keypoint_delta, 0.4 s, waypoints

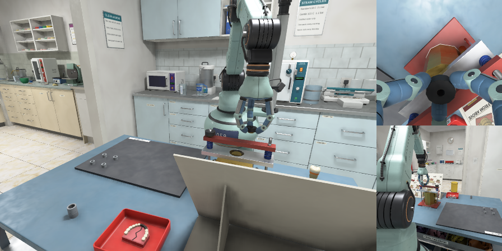R 186 189 532, -1 100 -2, -15 -2 -99, 25, tips 0 -19 146, 18 11 146, -18 10 146. Base. Camera 1262, 0 32 95, 100 0 0

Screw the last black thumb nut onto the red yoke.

R524464452490501487513501515t500512494i483490491m516493492 B499500500
